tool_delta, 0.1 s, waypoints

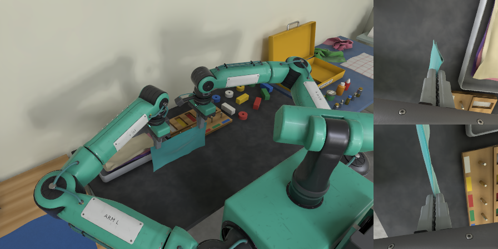R 52 706 814, -2 100 4, -56 -4 82, 2. L -107 706 704, -2 100 4, -57 -4 82, 2. Base. Camera 1748, 0 65 76, 100 0 0

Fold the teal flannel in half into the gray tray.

R539519502504500500498 L539519502505500500498 B500501500
